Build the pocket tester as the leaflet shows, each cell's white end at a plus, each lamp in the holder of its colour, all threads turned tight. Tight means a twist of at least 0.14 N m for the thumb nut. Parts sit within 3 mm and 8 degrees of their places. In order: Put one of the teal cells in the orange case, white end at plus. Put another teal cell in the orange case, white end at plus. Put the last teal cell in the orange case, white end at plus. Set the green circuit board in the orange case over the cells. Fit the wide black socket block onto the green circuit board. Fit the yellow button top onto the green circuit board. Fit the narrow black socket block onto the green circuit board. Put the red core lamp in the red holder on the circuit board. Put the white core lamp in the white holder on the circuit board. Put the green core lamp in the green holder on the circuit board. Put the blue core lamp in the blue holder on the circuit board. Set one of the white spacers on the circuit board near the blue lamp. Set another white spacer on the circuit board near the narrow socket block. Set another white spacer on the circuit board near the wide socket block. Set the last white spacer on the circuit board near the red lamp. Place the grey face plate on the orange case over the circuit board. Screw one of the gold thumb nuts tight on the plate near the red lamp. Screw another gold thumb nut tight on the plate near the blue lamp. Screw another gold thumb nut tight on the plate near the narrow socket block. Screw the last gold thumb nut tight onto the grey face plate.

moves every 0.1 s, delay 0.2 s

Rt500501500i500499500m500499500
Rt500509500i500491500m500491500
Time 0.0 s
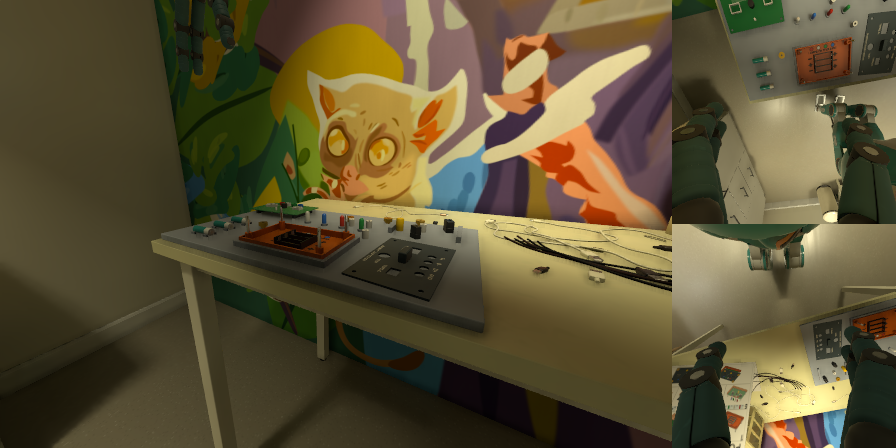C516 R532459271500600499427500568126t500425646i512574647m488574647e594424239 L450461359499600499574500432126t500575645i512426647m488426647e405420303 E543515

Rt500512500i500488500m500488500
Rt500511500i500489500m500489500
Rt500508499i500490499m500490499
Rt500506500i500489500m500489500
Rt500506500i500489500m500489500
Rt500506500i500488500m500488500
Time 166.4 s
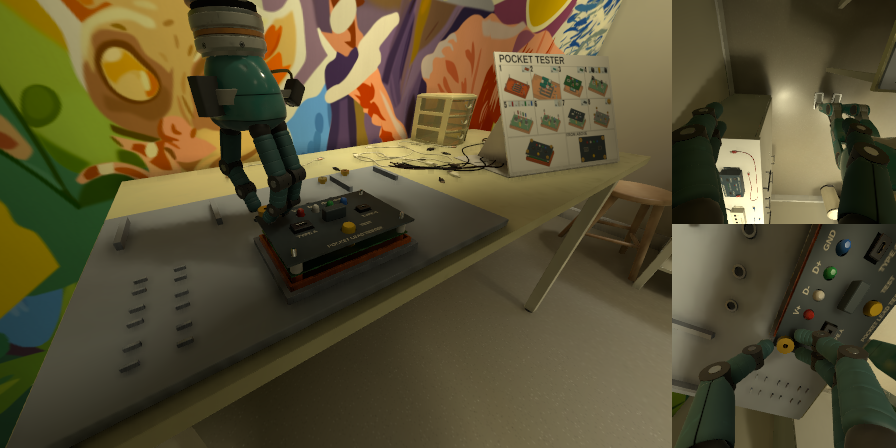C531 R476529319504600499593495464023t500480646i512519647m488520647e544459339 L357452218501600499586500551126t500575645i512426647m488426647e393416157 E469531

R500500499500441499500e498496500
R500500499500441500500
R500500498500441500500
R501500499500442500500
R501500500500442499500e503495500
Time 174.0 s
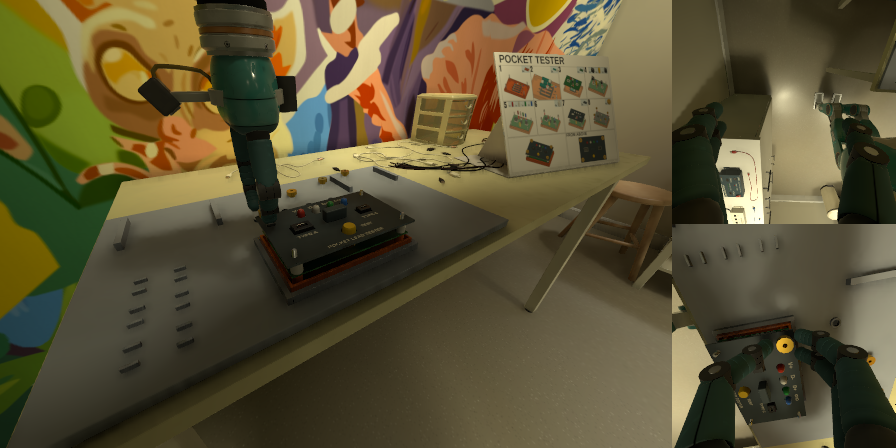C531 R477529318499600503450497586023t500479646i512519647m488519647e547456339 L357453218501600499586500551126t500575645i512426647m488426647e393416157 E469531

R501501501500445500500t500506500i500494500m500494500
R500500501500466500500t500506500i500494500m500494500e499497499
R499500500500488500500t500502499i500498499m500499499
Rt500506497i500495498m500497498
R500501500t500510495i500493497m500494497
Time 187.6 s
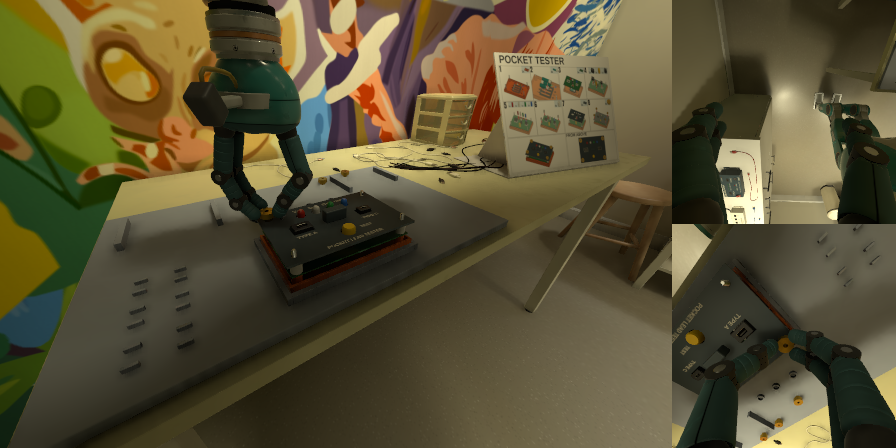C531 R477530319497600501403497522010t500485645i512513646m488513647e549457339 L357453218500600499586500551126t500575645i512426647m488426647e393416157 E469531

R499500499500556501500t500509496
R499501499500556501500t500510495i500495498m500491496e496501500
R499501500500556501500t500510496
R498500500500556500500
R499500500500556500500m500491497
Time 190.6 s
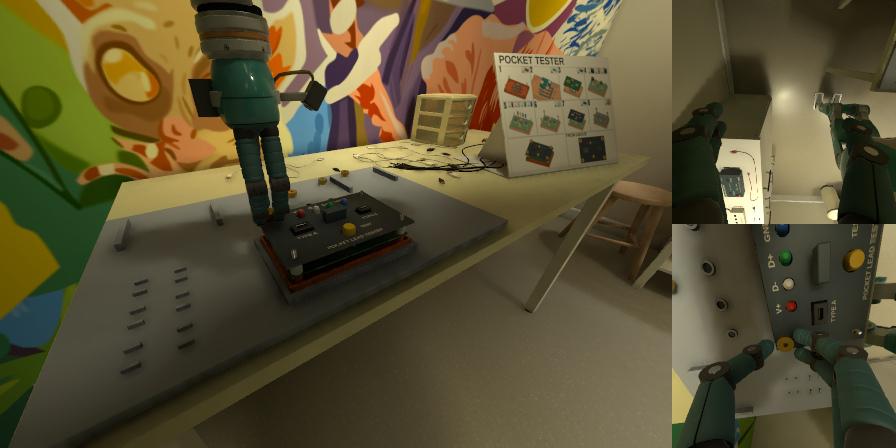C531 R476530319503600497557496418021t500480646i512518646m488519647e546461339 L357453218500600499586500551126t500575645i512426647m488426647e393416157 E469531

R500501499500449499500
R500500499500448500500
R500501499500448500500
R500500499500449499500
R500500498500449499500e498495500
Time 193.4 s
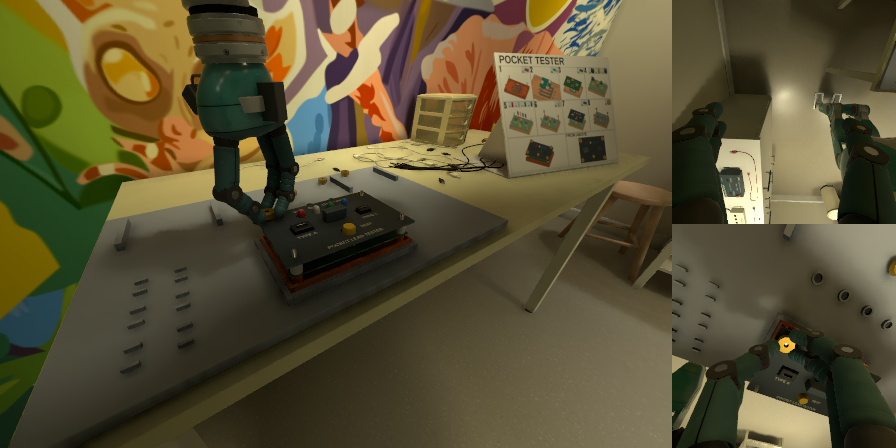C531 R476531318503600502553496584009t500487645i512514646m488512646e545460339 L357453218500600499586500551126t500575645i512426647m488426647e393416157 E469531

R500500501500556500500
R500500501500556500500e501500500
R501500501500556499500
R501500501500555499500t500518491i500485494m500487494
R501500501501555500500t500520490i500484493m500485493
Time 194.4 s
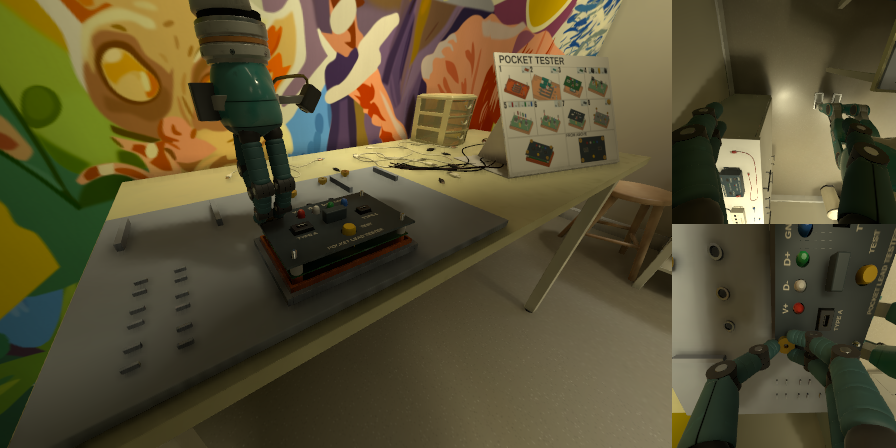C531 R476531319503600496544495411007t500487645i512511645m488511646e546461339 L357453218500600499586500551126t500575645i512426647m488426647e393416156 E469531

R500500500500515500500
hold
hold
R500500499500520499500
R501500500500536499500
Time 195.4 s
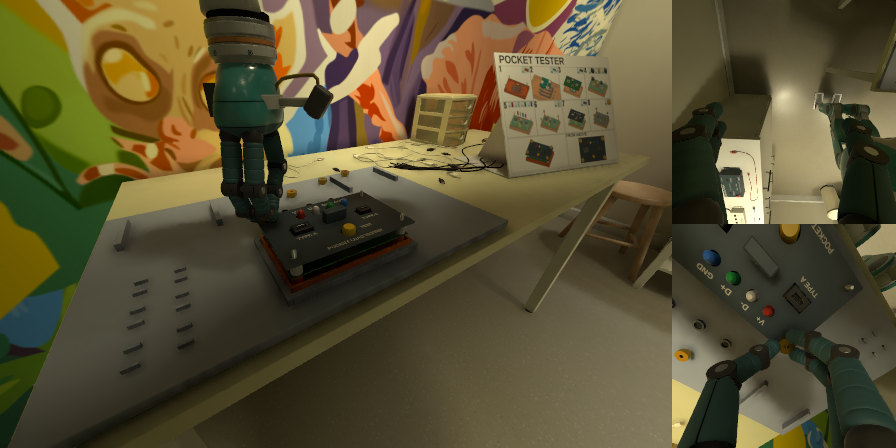C531 R477531319501600496481496402007t500487645i512510645m488512646e548463339 L357453218500600499586500551126t500575645i512426647m488426647e393416157 E469531

R500500500500520500500e500497500
R500500499500536500500
R500500499500526500500
R500500500500510500500
hold
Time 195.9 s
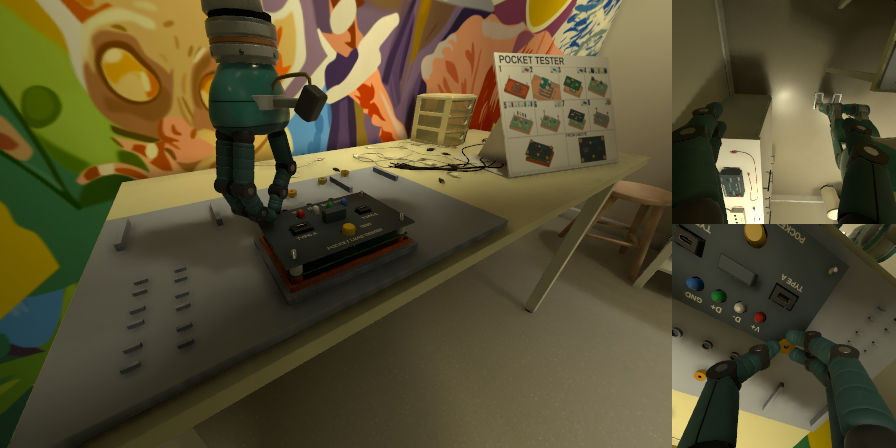C531 R477531319500600496451496413007t500487645i512510645m488512646e548462339 L357453218500600499586500551126t500575645i512426647m488426647e393416157 E469531

hold
Rt500516492i500491496m500486494
Rt500506498i500497499m500495498
Rt500499500i500501500m500501500
Rt500498500i500502500m500502500
Rt500497500i500503500m500503500
Rt500497500i500505500m500503500
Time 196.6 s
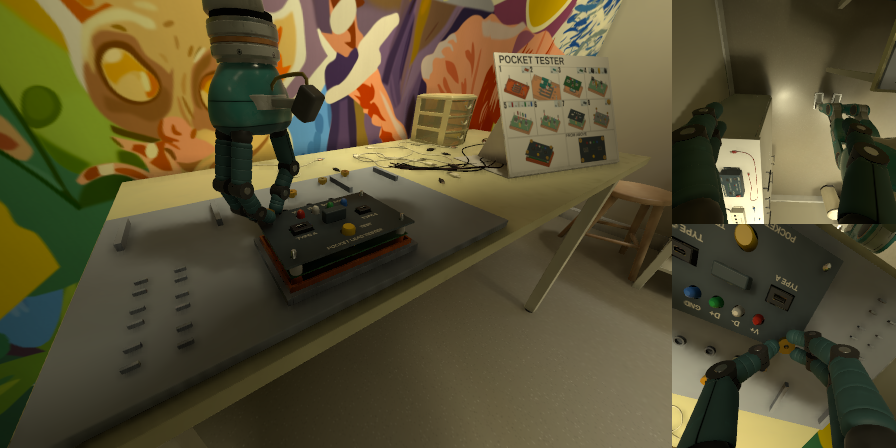C531 R477531319500600496448496415009t500486645i512511646m488514647e549462339 L357453218500600499586500551126t500575645i512426647m488426647e393416157 E469531

Rt500495500i500507501m500504500
Ri500507501
Rt500498500
Ri500502500
R500499500
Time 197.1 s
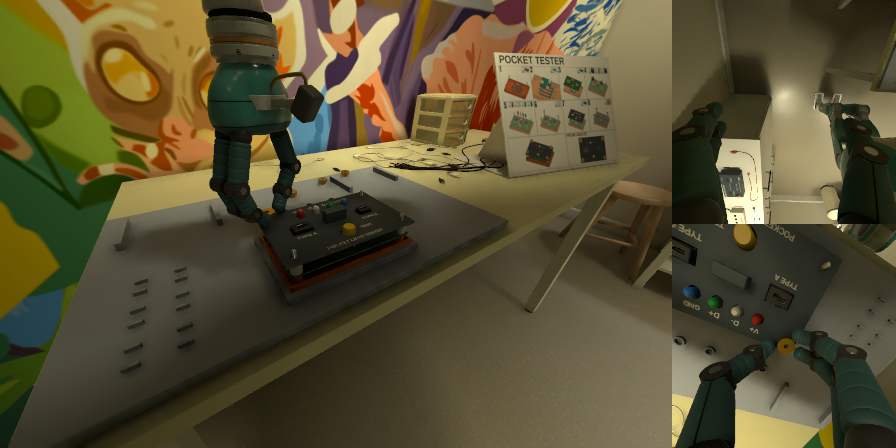C531 R477531319499600496448496415021t500480645i512518646m488519647e549462339 L357453218500600499586500551126t500575645i512426647m488426647e393416157 E469531

R500496500500499500500
R500492501500497500500t500498500i500501500m500502500
R500488505500491500500
R500486510500483500500
R500488517500470501500
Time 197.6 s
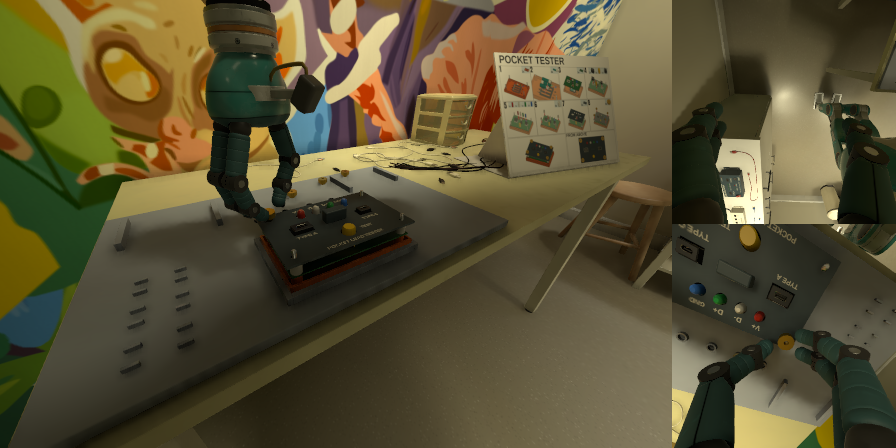C531 R477527320500600496454496412025t500478645i512520646m488521647e549460339 L357453218500600499586500551126t500575645i512426647m488426647e393416157 E469531

R500491523499459501500
R500496526500454500500
R499499527500452501500
R499502527500451501500e499499500
R500505527501451501500e498499500
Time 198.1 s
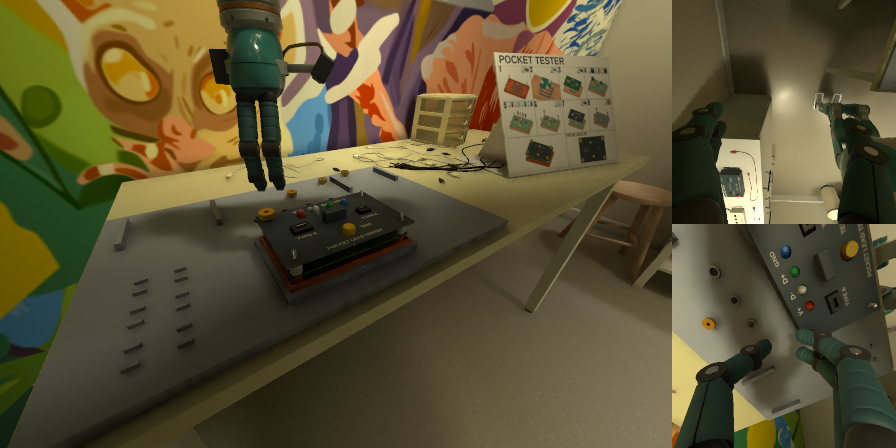C531 R477523331501600495517495402026t500478645i512521646m488521647e550459339 L357453218500600499586500551126t500575645i512426647m488426647e393416157 E469531

R500507527501452501500
R500508527501452501500
R499510527501452502500
R499512526501452502500
R500515525501453501500
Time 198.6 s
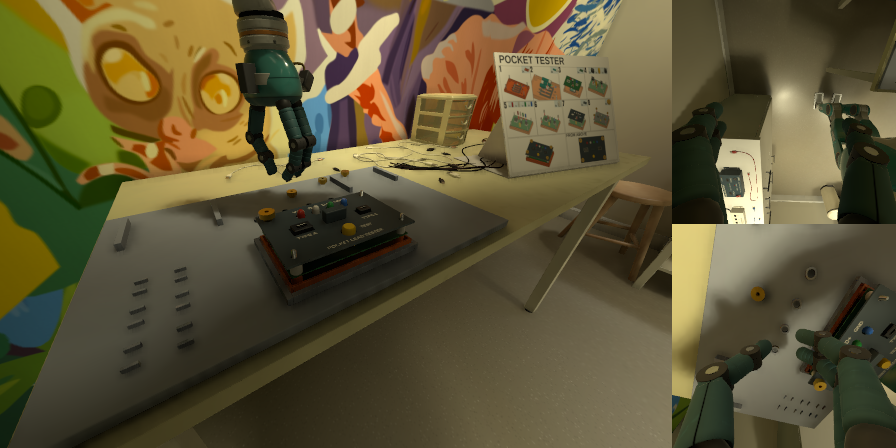C531 R477527346502600496589496454026t500478645i512521646m488521647e549460339 L357453218500600499586500551126t500575645i512426647m488426647e393416157 E469531

R500516523501457501500
R500515518501467501500
R500514513501478501500
R500512507501487501500
R500508503
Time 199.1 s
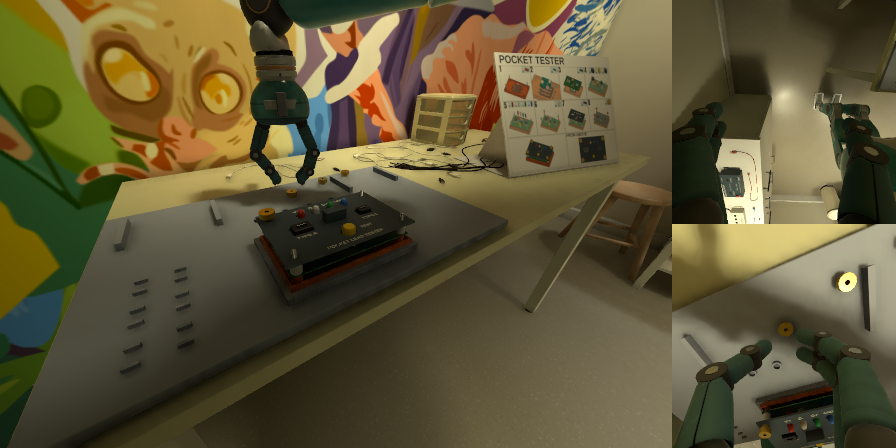C531 R476536359502600498595499530026t500478645i512521646m488521647e546465338 L357453218500600499586500551126t500575645i512426647m488426647e393416157 E469531

R500503500500498500500
R500501500500499500500
hold
hold
hold
R500501500
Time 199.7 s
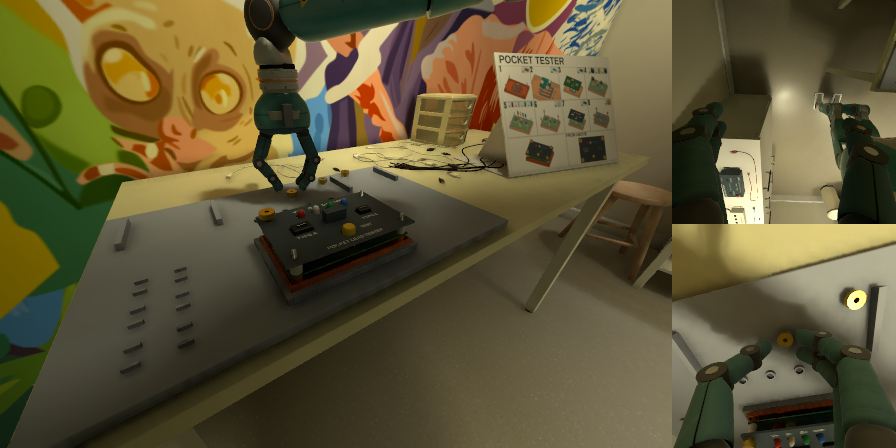C531 R476538359501600499593499536026t500478645i512521646m488521647e546466338 L357453218500600499586500551126t500575645i512426647m488426647e393416157 E469531

R499503500
R499506499
R500507499
R500506500
R500505500
R500504500
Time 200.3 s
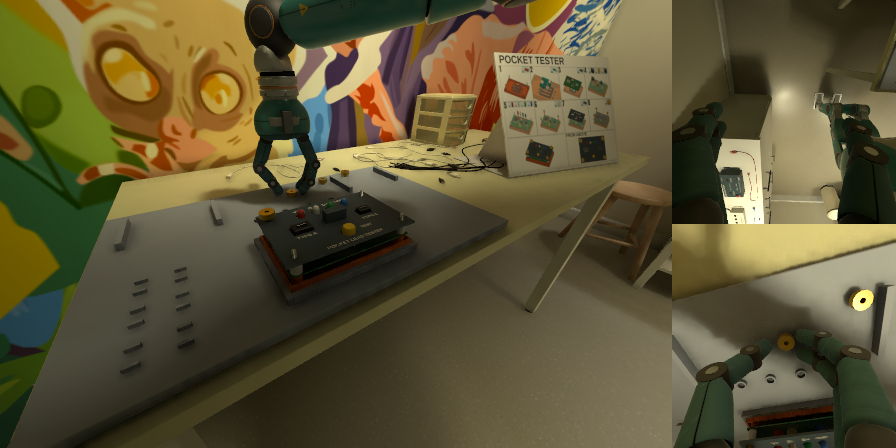C531 R476541359501600499593499536026t500478645i512521646m488521647e545468338 L357453218500600499586500551126t500575645i512426647m488426647e393416157 E469531

Rt500504500i500496500m500496500
Rt500505500m500495500
Rt500505500i500496500m500495500
Rt500505500i500495500m500495500
Rt500505500m500495500
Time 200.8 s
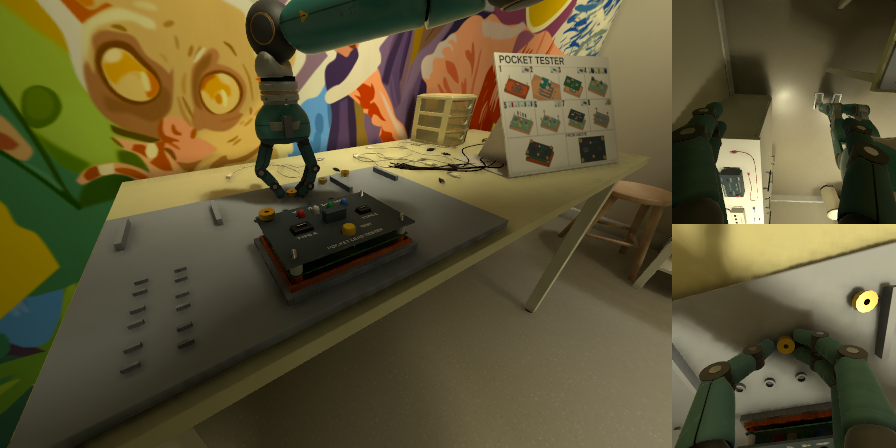C531 R476542359501600499593499536018t500482645i512517646m488517647e545468338 L357453218500600499586500551126t500575645i512426647m488426647e393416157 E469531

Rt500505500i500495500m500495500
Rt500501500i500499500m500499500
Rt500504498i500497499m500497499
Rt500509496i500494497m500494497
Rt500511495i500491496m500492496
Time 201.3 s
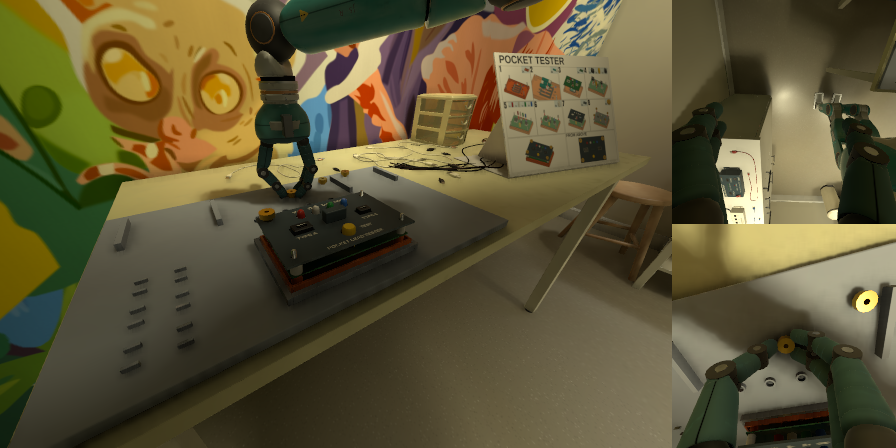C531 R476541359501600499593499536013t500485646i512515647m488514647e545468338 L357453218500600499586500551126t500575645i512426647m488426647e393416157 E469531

hold
R500498500t500510496
R500496500t500509497i500493498m500495499
R501491499501498501500t500507497i500494498m500496499
R503486498500494501500
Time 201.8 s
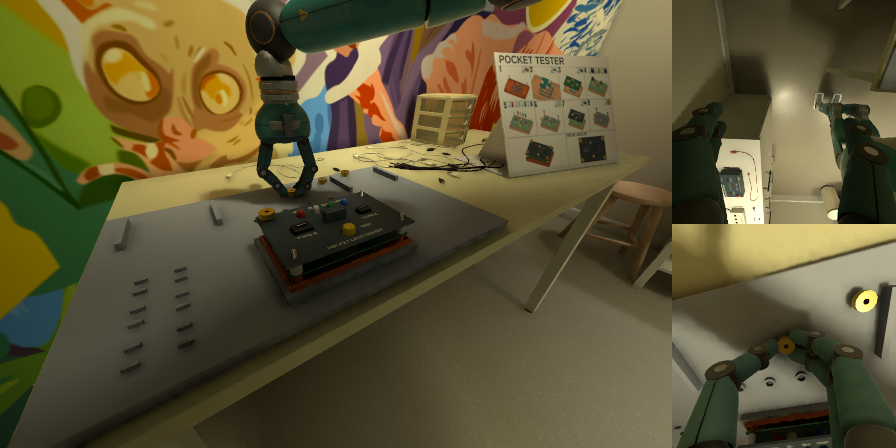C531 R476541359501600499593499536010t500486645i512514646m488513646e545468338 L357453218500600499586500551126t500575645i512426647m488426647e393416157 E469531

R508480495500484500500t500507498m500495498
R513477491500474500500
R518478488500464500500
R521481485500457500500e526484499
R523485484500454501500t500508496i500493497m500494498
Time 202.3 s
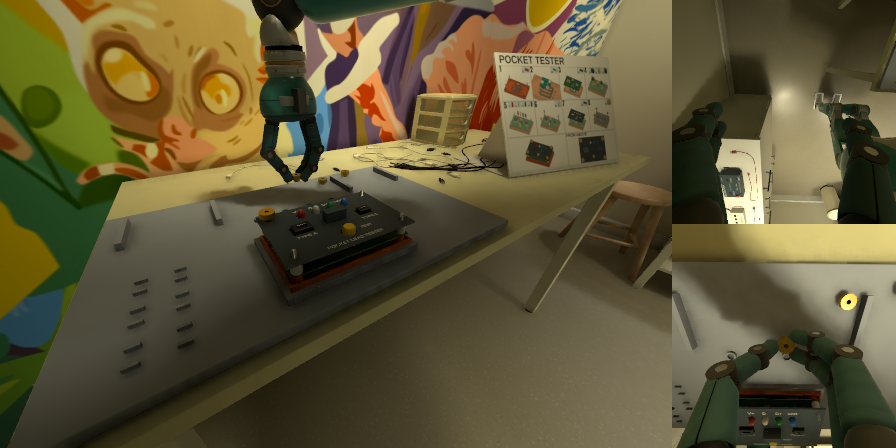C531 R481531356500600500578500562010t500486645i512514646m488513646e551463339 L357453218501600499586500551126t500575645i512426647m488426647e393416157 E469531

R523489484500453500500t500509496i500492497
R523492484500452500500t500510496i500491497m500493498
R523494484500452500500t500510496
R524496484501452500500
R524498484501452500500m500493497e524492493
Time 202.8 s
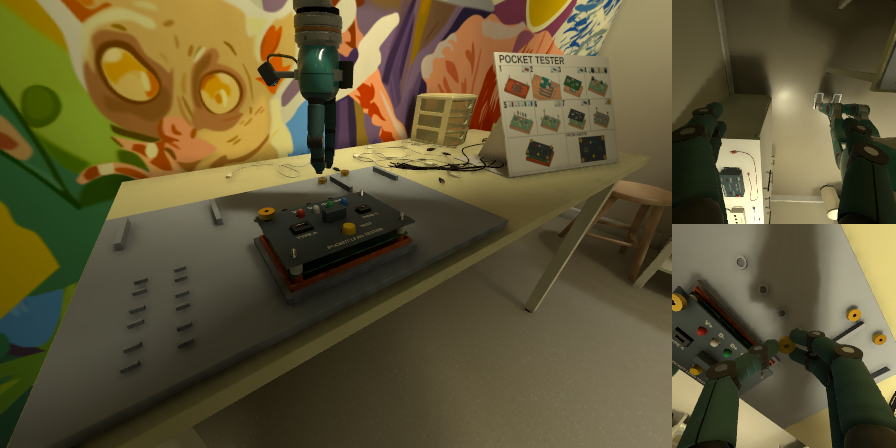C531 R493524347499600500500500600010t500487645i512514646m488513646e565457337 L357453218501600499586500551126t500575645i512426647m488426647e393416157 E469531

R523500484500453500500e524491492
R521501485500455500500
R516503489501465500500
R512506492501476500500
R507506495500486500500t500508496i500492497m500495498
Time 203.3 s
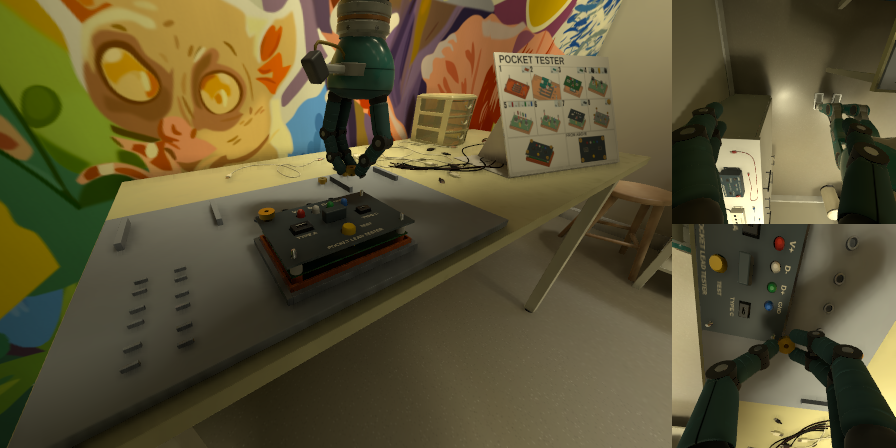C531 R505524339498600500424499564009t500487645i512514646m488512646e579453333 L357452218500600499586500551126t500575645i512426647m488426647e393416157 E469531

R503505498499493500500t500507498i500494498m500496499
R501503499
R500501500500499500500
Rt500507497m500495498
hold
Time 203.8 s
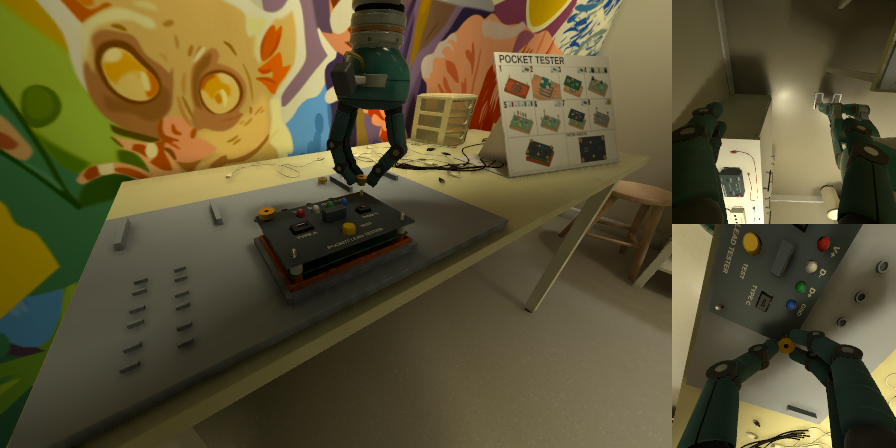C531 R508526337498600499412498548010t500486646i512514646m488513647e582453331 L357453218500600499586500551126t500575645i512426647m488426647e393416157 E469531

hold
R500502500500500499500
R501504501500500497500
R501504501
R500504500
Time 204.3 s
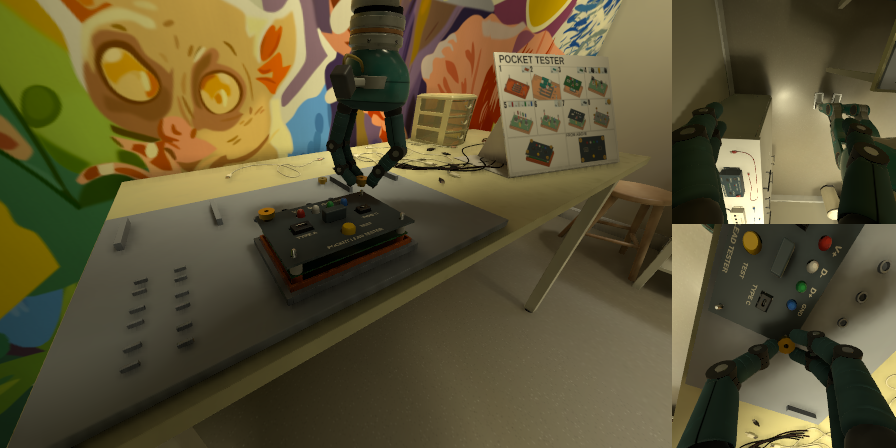C531 R508527337500600499412500548010t500486645i512514646m488513646e581454332 L357453218500600499586500551126t500575645i512426647m488426647e393416157 E469531

R500504500
R500504500
R500503500
R500503500
hold
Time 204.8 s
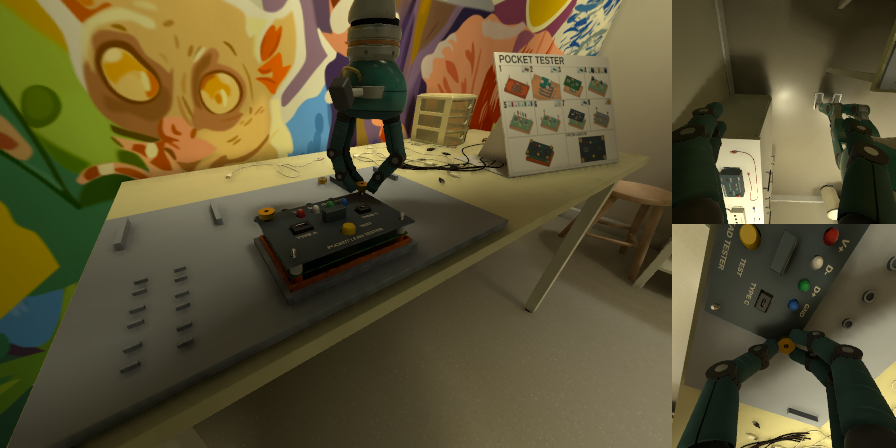C531 R508529337500600500412501548010t500486645i512514646m488513646e581455332 L357453218500600499586500551126t500575645i512426647m488426647e393416157 E469531

hold
hold
R500500499500525500500
R499500499500549500500e500499500
R499500499500557500500
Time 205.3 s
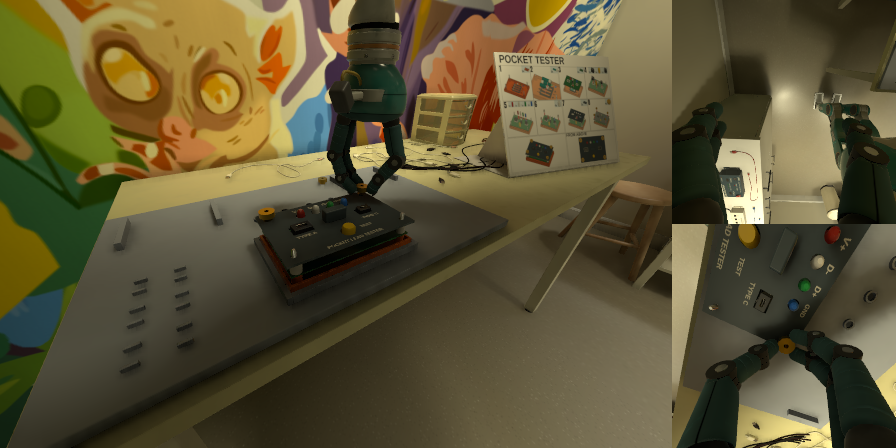C531 R508530337500600500421500561010t500486645i512514646m488513646e581455332 L357453218500600499586500551126t500575645i512426647m488426647e393416157 E469531

R499500499500558501500t500509496i500492497m500494498
R499500500500558501500t500510496m500493498
R499500500500558500500i500491497e499499501
R499500500500558500500t500510496
R499500500500557500500
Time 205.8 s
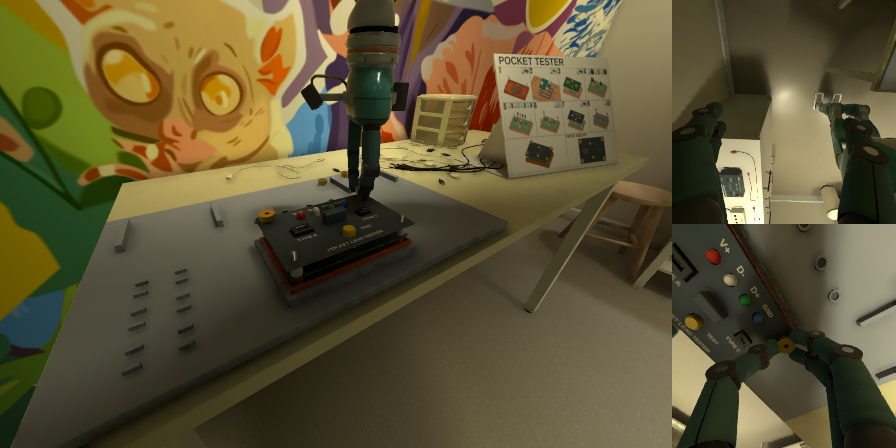C531 R508531336500600500518500598010t500486645i512514646m488512646e580456332 L357453218500600499586500551126t500575645i512426647m488426647e393417156 E469531

R499500501500557500500
R499500501500558500500e498499501
R500500501500558500500
R500500501500558500500
R500501501501558500500
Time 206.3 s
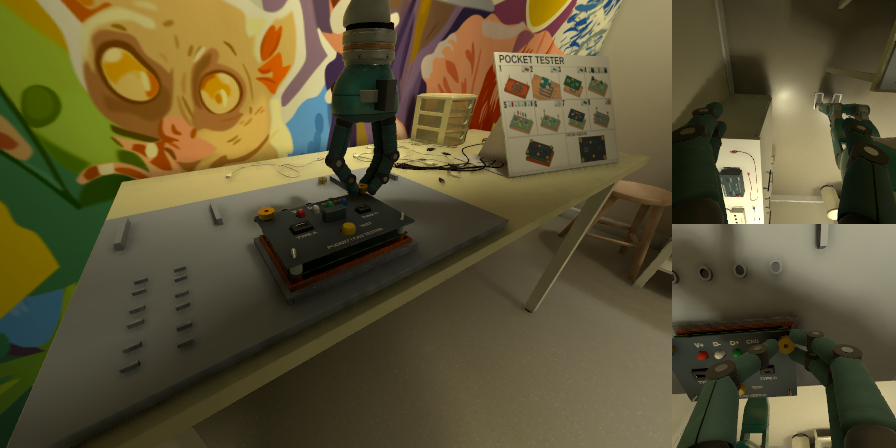C531 R507530337501600500596499529010t500486645i512514646m488512647e579456333 L357453218501600499586500551126t500575645i512426647m488426647e393416157 E469531

R500501501501558501500
R501500501500558501500e499498500
R501500501500558500500
R501500501500558500500
R501500501500558501500
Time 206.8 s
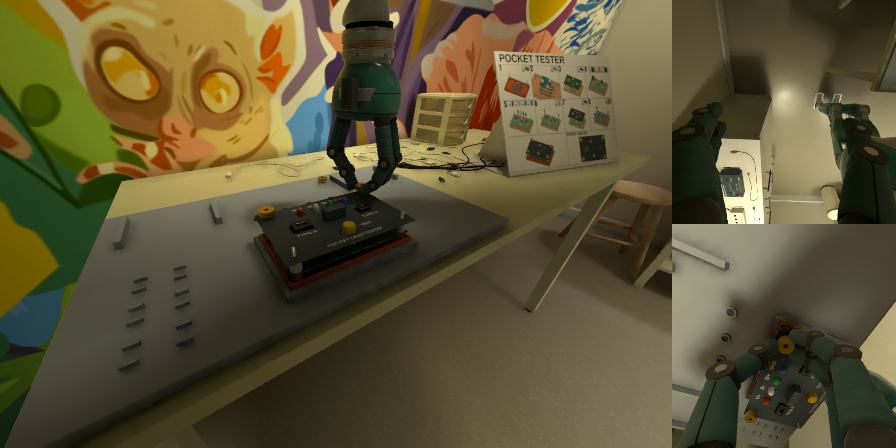C531 R510532335501600500577499436010t500486645i512514646m488512646e582458331 L360454215501600499585500552126t500575645i512426647m488426647e397418154 E469531

R502501501500558501500
R502501500500558500500e502498499
R502500500500558500500
R501501500500557500500
R501501499500557501500
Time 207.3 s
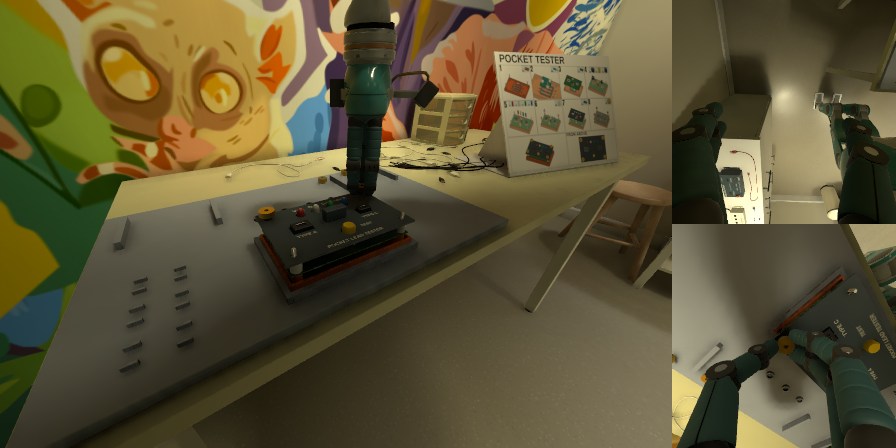C531 R508530338501600500476500403010t500486645i512513646m488512647e580457333 L357452218500600499586500551126t500575645i512426647m488426647e393416157 E469531

R501500499500554501500t500508497i500494498m500495498
R501500499500534500500t500503499i500498499m500498499e500497500
Rt500499500i500501500m500501500
R500500500t500498500i500502500m500502500
Rt500497500i500503500m500503500
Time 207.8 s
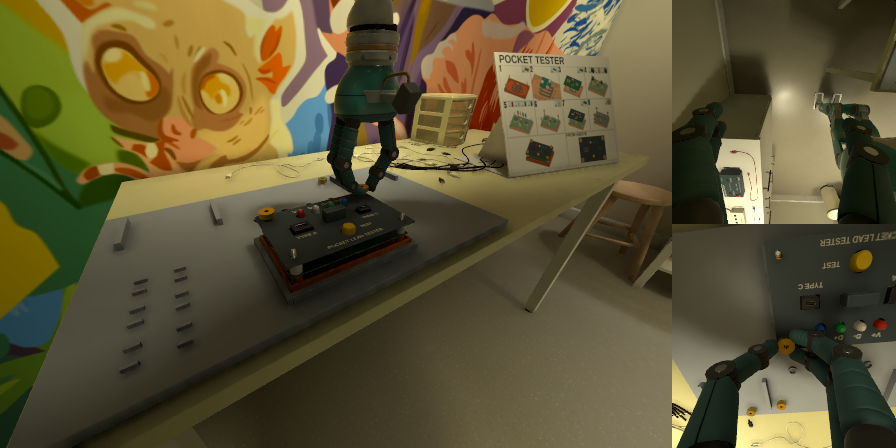C531 R508530337501600500411501453012t500485646i512515647m488513647e581457332 L357453218501600499586500551126t500575645i512426647m488426647e393416157 E469531

R500500500t500496500i500504500m500504500
Rt500496500i500504500m500505500
Ri500502500
Rm500502500
hold
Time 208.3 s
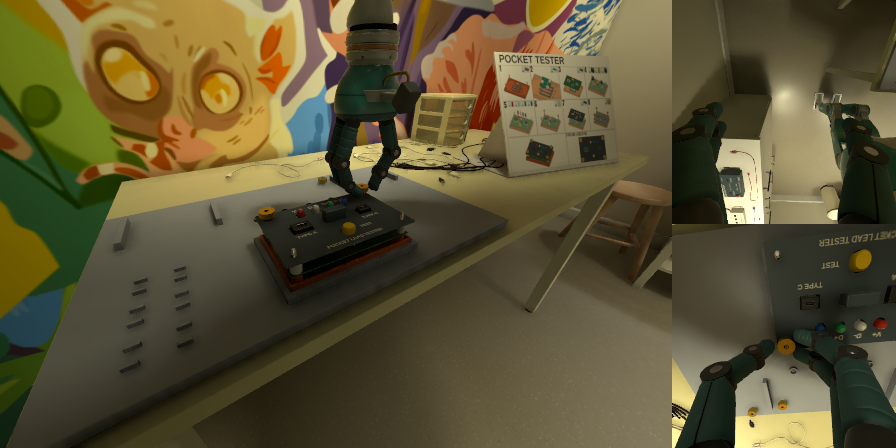C531 R508530337501600500412501453021t500480646i512519647m488518647e581457332 L357452218500600499586500551126t500575645i512426647m488426647e393416157 E469531

R500500500500496500500
R500499500499476500500
R499499501499454500500
R499499501500443500500
R499499500499441500500
